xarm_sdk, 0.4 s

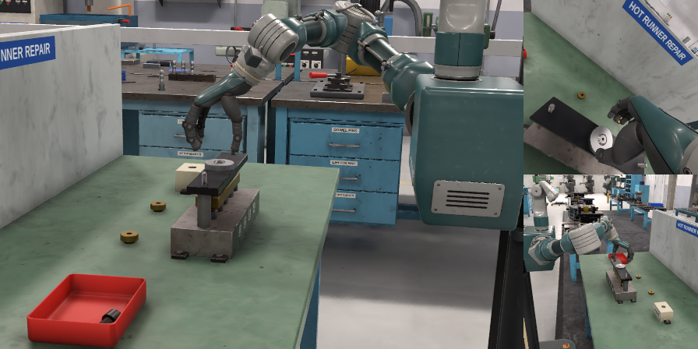R 470 -109 174, -1 1 -100, 100 0 -1, 59, tips 15 8 125, 21 81 125, 4 83 126, -12 84 122, -27 84 109. Base. Camera 172 1201 450, 15 -96 -24, -99 -16 2
arm.set_servo_cartesian([469.6, -108.8, 173.6, -179.5, -0.7, 90.2])
arm.set_gripper_position(522)
arm.move_thumb(15.3, 8.0, 124.8)
arm.move_index(21.3, 81.1, 125.2)
arm.move_middle(3.6, 82.9, 125.6)
arm.move_ring(-12.2, 83.9, 122.0)
arm.move_little(-27.2, 83.8, 109.5)
base.move(0.0, 0.0, 0.0)

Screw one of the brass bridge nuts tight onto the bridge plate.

arm.set_servo_cartesian([539.7, -63.2, 149.1, -179.5, -1.0, 97.3])
arm.set_gripper_position(348)
arm.move_thumb(15.3, 17.9, 123.9)
arm.move_index(21.2, 71.2, 124.3)
arm.move_middle(3.6, 73.9, 124.6)
arm.move_ring(-12.2, 74.2, 122.0)
arm.move_little(-27.5, 76.1, 109.4)
